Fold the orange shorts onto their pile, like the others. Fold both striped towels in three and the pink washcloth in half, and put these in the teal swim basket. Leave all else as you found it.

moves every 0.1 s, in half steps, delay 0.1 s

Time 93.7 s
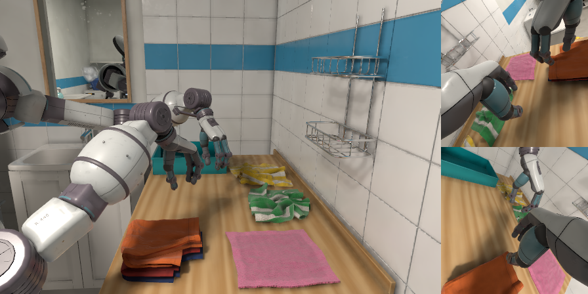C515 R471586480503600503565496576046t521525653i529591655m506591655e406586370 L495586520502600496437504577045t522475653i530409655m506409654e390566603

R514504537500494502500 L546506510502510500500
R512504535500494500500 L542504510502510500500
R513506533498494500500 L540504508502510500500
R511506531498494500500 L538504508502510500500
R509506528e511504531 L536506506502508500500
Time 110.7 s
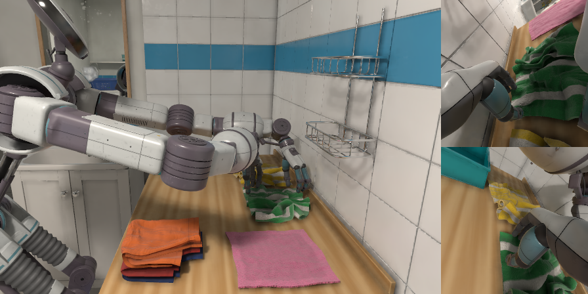C515 R533624559501600502544498590055t521520653i530595655m506596655e481555429 L579624560508600500455504589056t521480653i530405655m506404654e457559585

hold
hold
hold
R500508500 L500508500
R500518500 L500518500
R500524500500500502500 L500526500
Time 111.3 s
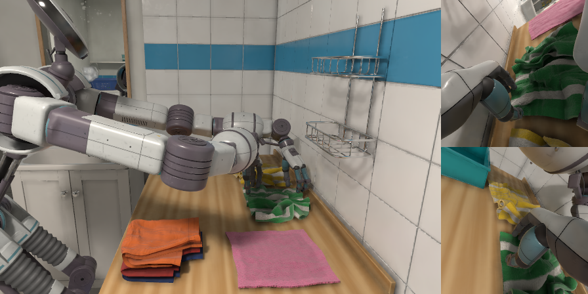C515 R533625559501600502544498590055t521520653i530595655m506596655e481556429 L579625560508600500455504589056t521480653i530405655m506404654e457560585

R502522500 L502524500
R500518500 L502518498
R500514500 L502512498
L502514500t500499500
R500512500
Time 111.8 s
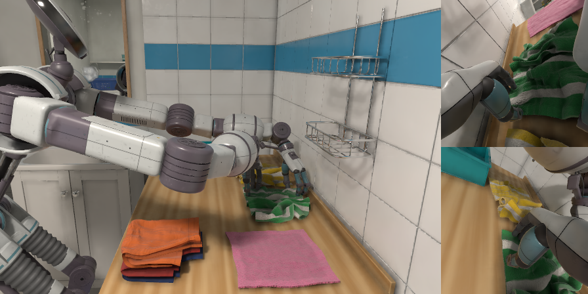C515 R533627559501600501544498590055t521520653i530595654m506595655e481557430 L579629560508600500455503589056t520481653i529405655m506404654e458558581

Ri499501500 Lt501498500
hold
Rt501500500m500501500
Li501499499
Rt502500500
Lt501498501
hold
Ri501500500 L500514500
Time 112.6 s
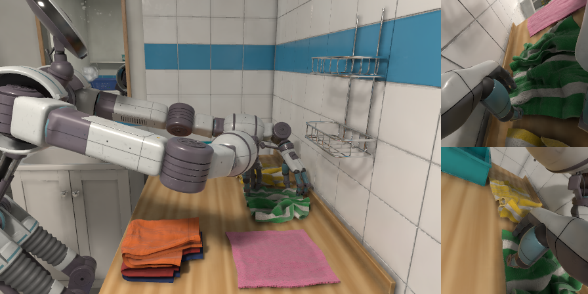C515 R533627559501600501544499590055t521520653i529596654m506596654e481557430 L579629560508600501455503589056t521480653i530404654m506404654e458557580

L500514500t501498500i499500501
hold
Rt502500500
Li500501500
Ri500500501
Rt503500500
Lt502497499
Ri500501500 L502504500500500500500
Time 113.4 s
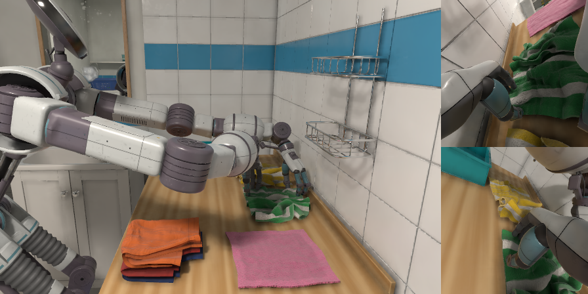C515 R533627559501600501544498590055t521520653i530595655m506596654e481557430 L579629560508600501455503589056t521480654i530404655m506404654e458558580

L502502500498498502500
Rt502501501 L500500500
L500496500496496502500
L500494498498496502500
Ri500501499 L502496494500496502500t499502501
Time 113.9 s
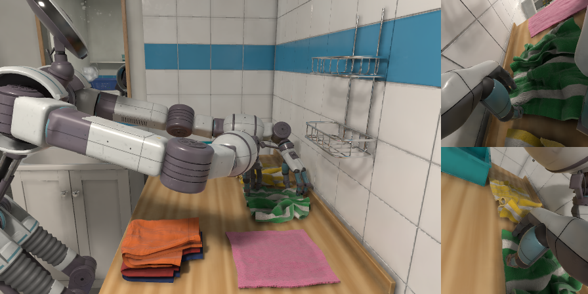C515 R533627559501600501544498590055t522520653i530596655m506596654e481557430 L579628560506600500453503588053t523478653i530404655m506404654e458559582

L502502492
L500504492500498502500
Rt501501500 L502504494
L502504496500498500500
L502502498
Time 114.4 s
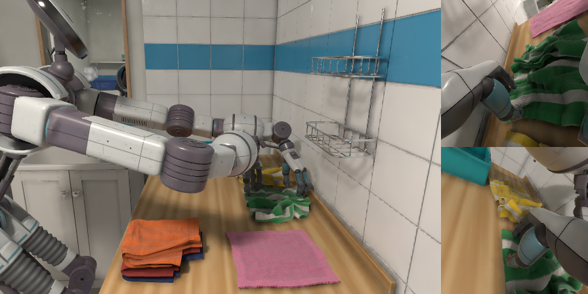C515 R533627559501600501544499590056t522520654i530596654m506596654e481557430 L579628558505600500452502588055t522480654i530404655m506404654e457559582

hold
Ri499500501m499500501
hold
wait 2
Rm500501500 L502504500
Ri501500500
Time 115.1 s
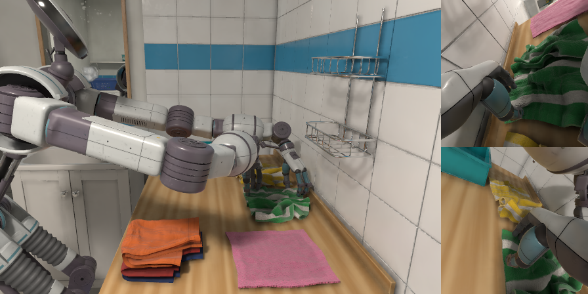C515 R533627559501600501544499590055t522520653i529596655m505596655e481557430 L579628558505600500451502587055t522480654i530404655m506404654e457560582

hold
hold
Rm501501500 L502506502
Rt501501499 L502512502
R500510498 L502518500
Ri500500499 L502520500
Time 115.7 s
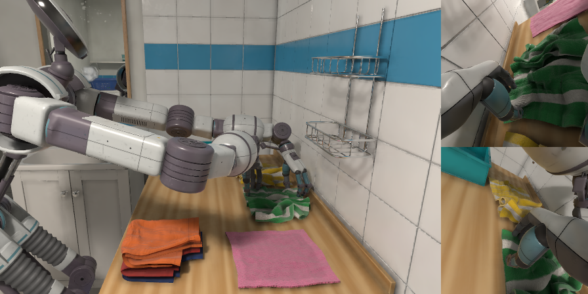C515 R533627559501600501544499590056t522520653i530596655m506596654e481557430 L579629558505600500451502587055t522480654i530405655m506404654e457560581

R500510500
hold
R502512502t500501501 L502516502i500499500
Rm500499500 L500514502t499499499
R502512500t500501501
hold
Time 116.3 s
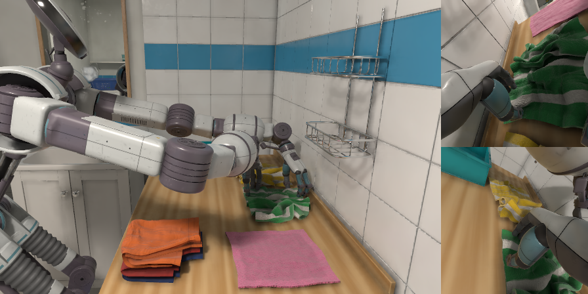C515 R533627559501600501544498590055t522520653i530596654m506596654e481557430 L579629558505600501451502587056t522480653i530405655m506404654e458558579

hold
Ri500500501m499500500 Li501499500
hold
Lt500499501
hold
Rm500500501
hold
Rt500502500i500498500 Lt500498500i500500501m500501500
Rt500505500i500495500m500496500 L502514500500500502500t500495500i500504500m500504500
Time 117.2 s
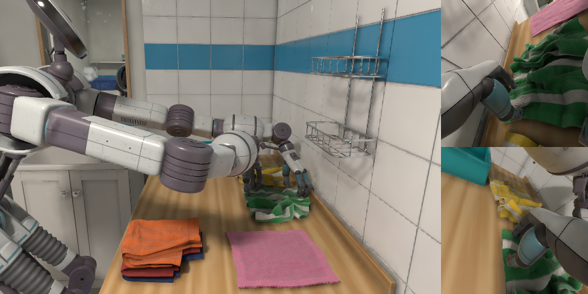C515 R533627559501600501544499590055t521520653i530596655m505596655e481557430 L579629558505600501451502587056t521480653i530404654m506404654e458559580

Ri500494500m500494500 L502514500502500502500i500505500m500505500
Ri500494500 Lt500495500i500506500m500505500
R502512500t500505500i500494500m500494500 Lt500495500i500505500m500505500
Rt500505500i500494500m500494500 Li500505500m500504500
Rt500506500i500494500m500494500 Lt500495500i500506500m500504500
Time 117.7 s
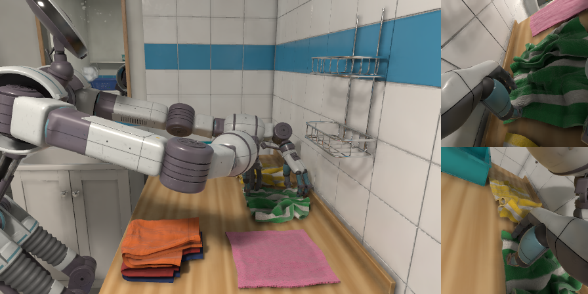C515 R533627559501600501544499590046t522523654i530588655m505589655e481557430 L579629558505600502451501587046t521476653i530408655m506410654e458558578

Rt500506500i500494500m500494500 Lt500495500i500506500m500504500
Rt500507500i500493500m500494500 Lt500495500i500506500m500504501
Rt500507500i500493500m500494500 L500516502t500494499i500506499m500505500
Rt500508499i500493499m500494499 Lt501494500i500507500m500505500
R502512500t500508499i500493499m500494499 Lt501495500m500506500
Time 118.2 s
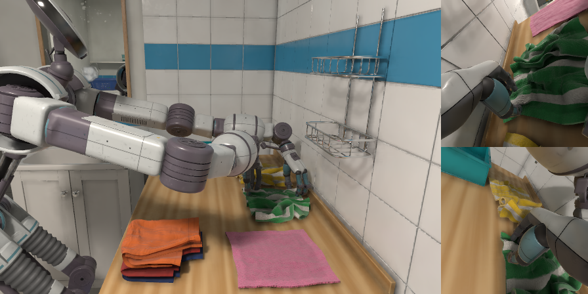C515 R533627559501600501544499590031t521528654i530578655m505580655e481557430 L579629558505600502451501587035t521471653i530415655m506417655e458558579

R502512500500500500500t500508499i500494500m500495500 Lt501495500i500505500m500505500
Rm500496500 Lt500494500i500507500m500505500
Rt501506500i500495500m500496500 L500514504i500507500m500506500
Rt501505500i500494500m500495500 Lt500494500i500504500m500505500
Rt501506500i500494500 L500516504t500494500i500500499m500506500
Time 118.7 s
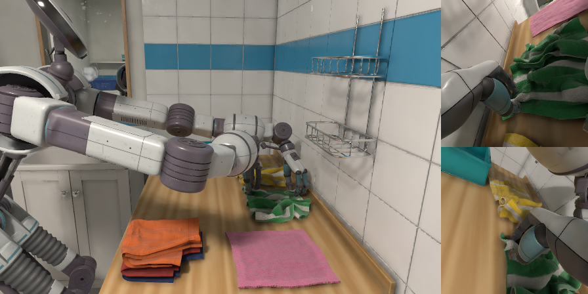C515 R533627559501600501544499590015t521536653i530570655m505573654e481557430 L579629558505600501451501587020t521464654i530422655m506425655e458558579

Rt500507499i500493499m500495500 Lt500494499m500506499
Rt500507500i500493499m500495500 Lt500493499m500506499
Rt501507500m500495500 L500514502t500493500m500505500
R500514498t501502500m501494500 Lm500505500
R500514498i500497499m501494499 Lm500505500
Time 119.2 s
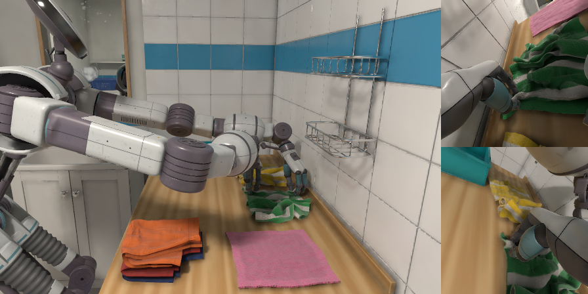C515 R533627559501600501544499590005t521540654i530564655m505567655e481557430 L579629558505600502451501587010t521458654i530422654m506433655e458558579

Rt501514497i499491497m501496498 Lt500494498i500501500m500502499
R500512498t502524493i499485494m500494496 Lt501484495i500508498m500505497
Rt504532488i498480491m501491494 Lt502474491i500514496m501508496
Rt504532488i498480491m501490495 Lt503471489i499517495m501510495
hold
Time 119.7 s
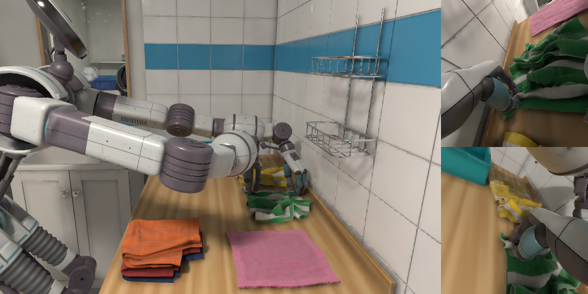C515 R533627559501600501544499590002t521541654i532563655m506565655e481557430 L579629558505600502451501587005t521455654i530425654m506435655e458558579

R500512502
hold
Lm501511495
hold
Lt503472489
R500510500
R500506500 L500508502i500512495
R500500500 L500500502
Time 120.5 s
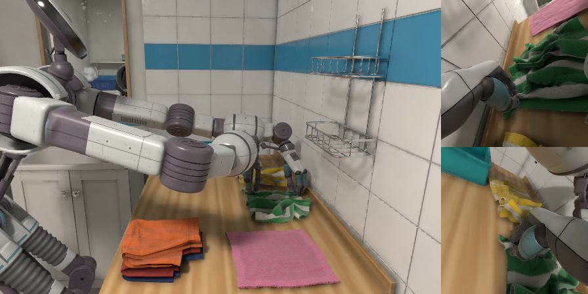C515 R533627559501600501544499590002t521542654i533562655m506565655e481557430 L579629558505600502451501587003t521454654i529427654m506434655e458558579

R500492500 L498494502
R498482500 L498484500
R496476498 L496478500
R496472496 L496470498498502500500
R496470494500502500500 L492470498
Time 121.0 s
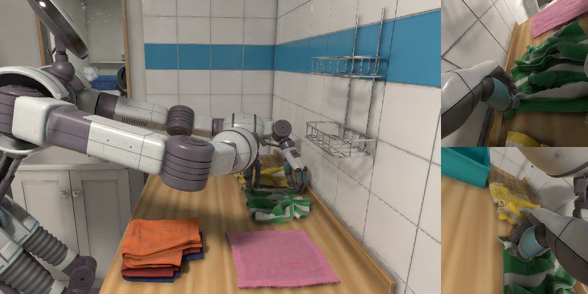C515 R533624559501600501544499590001t521542654i533562655m506565655e481556429 L579625558505600502451501587003t521454654i529428653m506434655e457560584

R494468496 L494468498
R492466496 L492468498
R492464496 L490464496498500500500
R490462492502502500500 L488462495498500498500
R488460489 L488460495
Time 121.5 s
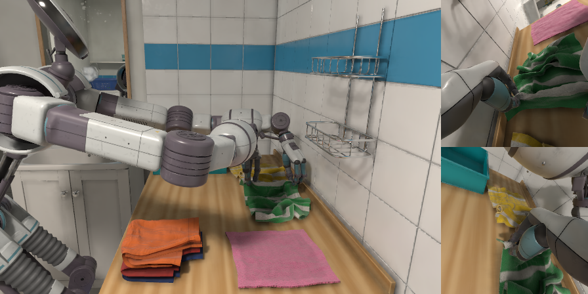C515 R531615557501600501545498589001t521542654i533562655m506565655e481552426 L577617557505600501452502588003t521454654i529428653m506434655e455561590

R487460487 L486460493496500500500
R485458487502500500500 L484460491496500500500
R485462485502500500500 L482462491
R483460483502500500500 L482460491498500498500e489500532
R481460483502500500500 L482458489e491498530
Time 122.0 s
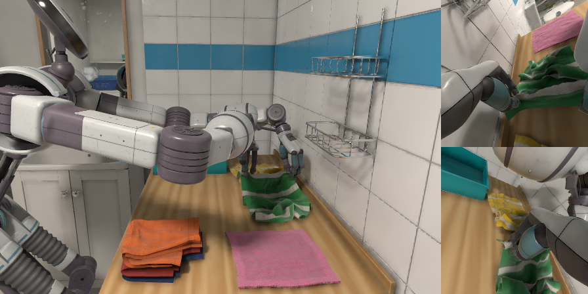C515 R528605554502600503546496589001t521542654i533562655m506566655e480548421 L573606555506600499452504587003t521454654i529428653m506434656e452563597

R481460483502502498500 L480462491496500500500e491500526
R481466483 L480466489
R483464483502500500500 L482466489
R483470483 L482470491498500500500
R485472485502500500500 L484474491
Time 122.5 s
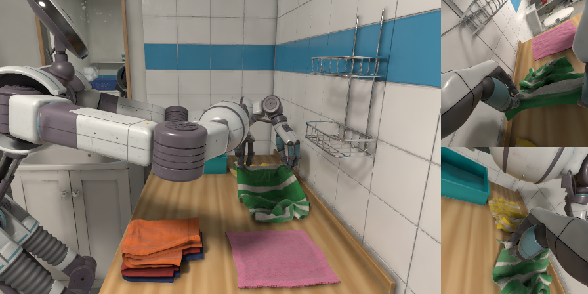C515 R523595550503600505546494588001t521542654i533562655m506566655e479544414 L569597553507600497452506587003t521454654i529428653m506434656e450563604

R486476489 L486478491
R490482492 L490482496
R494492496 L494492498
hold
L500502500
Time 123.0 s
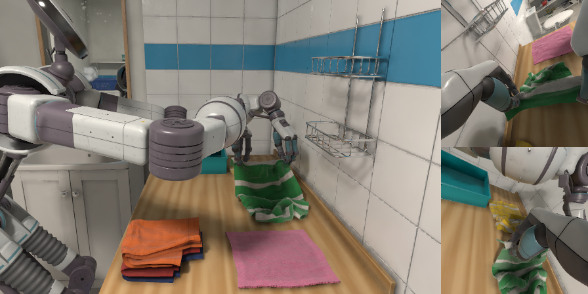C515 R520591548503600506547493588001t521542654i533562655m506566655e477542411 L566593551507600497452506587003t521454654i529428653m506434656e448563606

hold
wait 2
L500498500
L500498500
hold
hold
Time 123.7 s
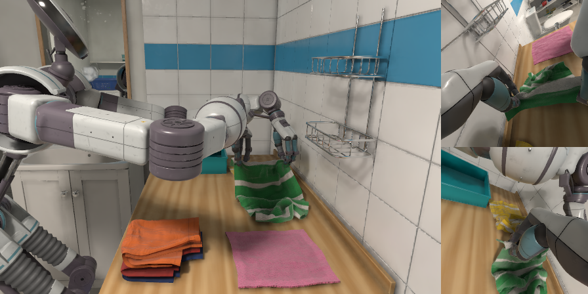C515 R520591548503600506546494588001t521542654i533562655m506566655e477542411 L566592551507600497452506587003t521454654i529428653m506434656e448563606

hold
R498490496 L496490498500500498500
R496480494502500498500 L494480494
R494472492 L494472494498500498500
R492470490500500496500e497480488 L494470492
R493468488e497480488 L492468494
R492464490500500498500e495482484 L490464492500502498500
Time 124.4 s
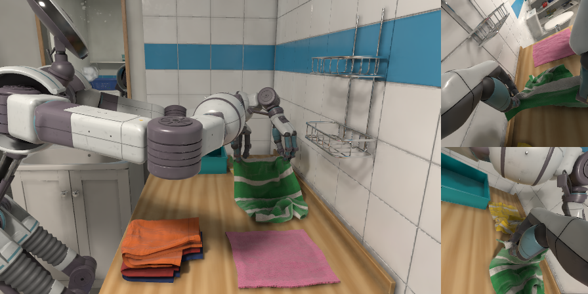C515 R519586546504600507546492588001t521542654i533562655m506566655e477540409 L565588550509600496452508587003t521454654i529428653m506434656e448563608

R490464490502500498500e495484486 L490462494498502498500
R488458489502500496500e495478486 L488458491498500498500
R486456489 L486458493498500498500
R484454489502500496500 L484454493
R482452489 L484452495498500498500
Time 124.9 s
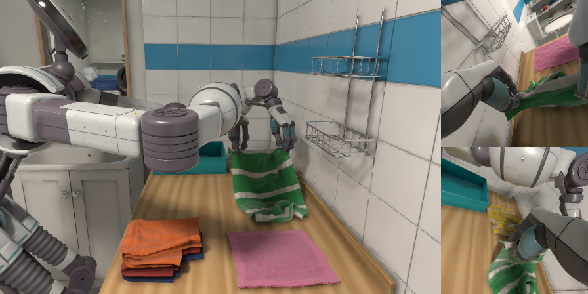C515 R517577544507599508546490588001t521542654i533562655m506566655e475535405 L562578548510599495452509587003t521454654i529428653m506434656e448560610

R482450489502500496500 L482450493498500498500e497482516
R480446491500500496500 L480448493498500498500
R478448491500500496500 L478444495498500496500
R476444493502500496500 L476444495
R476444493502500496500 L476444495498502498500
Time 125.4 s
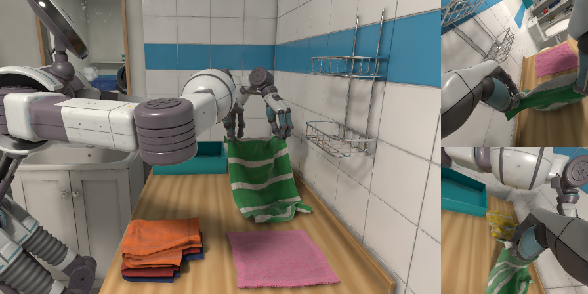C515 R513564541511599509546487588001t521542654i533562655m506566655e474529402 L558565546513599494453512587003t521454654i529428653m506434656e447556613

R474442493502500496500 L476442495498502498500
R474442493500500494500e494468492 L474442495498500498500
R472438497502500494500e494466494 L472438497498500496500
R468436499502500496500e494464494 L468436497
R464432498502500496500 L466432500498500496500
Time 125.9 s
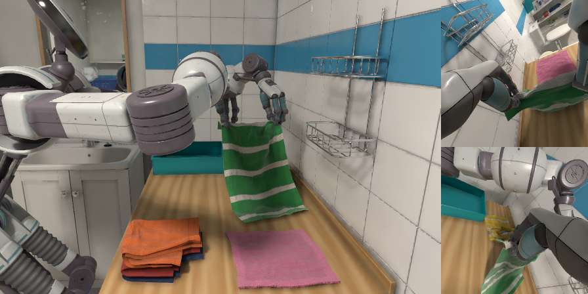C515 R506549540515598511545483588001t521542654i533562655m506566655e472523399 L552550545516598492454514587003t521454654i529428653m506434656e446552617

R462426498 L462428500498500496500
R460424500502500496500 L458424502498500496500e491470524
R456422504502500496500 L456424504498502496500
R452426506502500496500 L454424508
R454426508500500496500 L454428506498500498500
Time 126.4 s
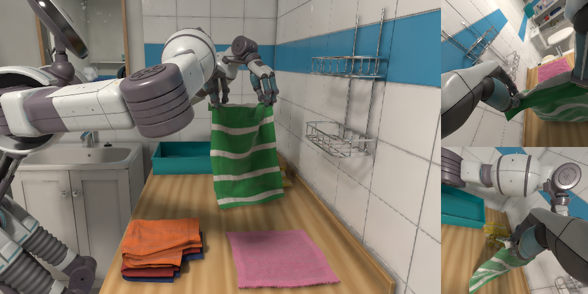C515 R497531540519597513545480587001t521542654i533562655m506566656e471514399 L542532545520598491454517587003t521454654i529428653m506434656e444546622

R454436508500500496500e497454514 L454436508498500496500
R456444510502498496500 L456446510498500496500
R459456512502500496500 L457456514498500496500
R461466514502500496500 L461466512
R463478518 L465478518500500498500
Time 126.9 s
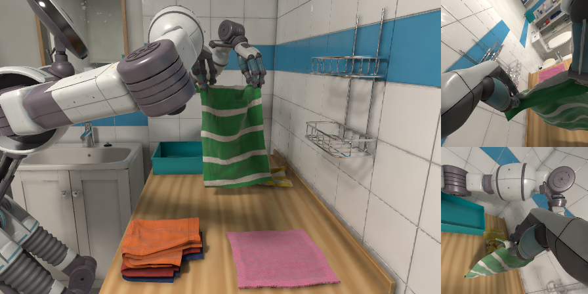C515 R486516542523596514544477587001t521542654i533562655m506566656e471504402 L531517548523597490455520587003t521454653i529428653m506433656e442541627

R465484522 L467484523
R467488531 L467488531
R466488539 L466490541
R468488549 L468490547e472498535
R468490553e512470553 L468492553e468498537
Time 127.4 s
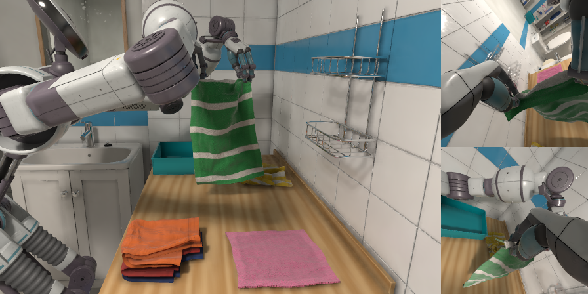C515 R477512548523596515544476587001t521542654i533562655m506566656e473499409 L522512554525596490455521587003t521454653i529428653m506433656e437541634

R469494557e511468559 L467492557
R469492559 L469492561
R469494563 L471494561
R471494563 L473494563
R473498563 L475496563
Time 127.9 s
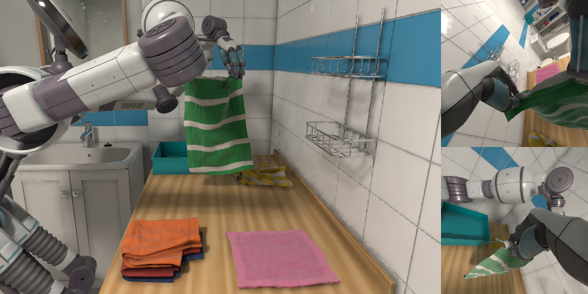C515 R469509563523596514544476587001t521542654i533562655m506566656e476492424 L514510568525596490455521587003t521454653i529428653m506433656e429542643

R475498561 L475498561
R477498559 L477498559
R479496557 L480498555
R480498553 L482498553
R482498549e498480546 L482498549
